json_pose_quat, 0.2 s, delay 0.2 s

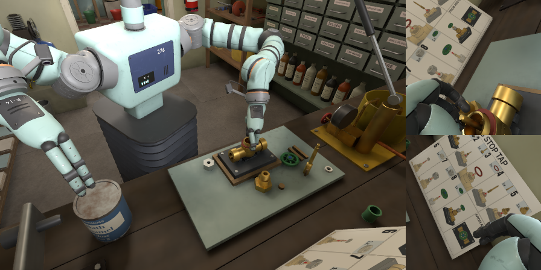R 393 -407 294, 0 0 -100, 100 0 0, 81, tips 13 -10 103, 18 89 104, 3 90 105. L 486 -5 101, -1 -4 -100, -63 78 -3, 32, tips 12 -9 92, 13 -70 93, 5 -36 62. Base. Camera 679 -439 533, -49 58 -66, 77 63 -2
{"right": {"position": [0.393, -0.407, 0.294], "rotation": [0.001, -0.707, -0.707, 0.000], "gripper": 0.081, "thumb": [0.013, -0.010, 0.103], "index": [0.018, 0.089, 0.104], "middle": [0.003, 0.090, 0.105]}, "left": {"position": [0.486, -0.005, 0.101], "rotation": [0.011, 0.331, -0.943, 0.017], "gripper": 0.032, "thumb": [0.012, -0.009, 0.092], "index": [0.013, -0.070, 0.093], "middle": [0.005, -0.036, 0.062]}, "base": [0.000, 0.000, 0.000]}

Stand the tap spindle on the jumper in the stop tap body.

{"left": {"position": [0.487, -0.005, 0.132], "rotation": [0.005, 0.331, -0.944, 0.008], "thumb": [0.012, -0.008, 0.092], "index": [0.012, -0.070, 0.093], "middle": [0.005, -0.036, 0.061]}}
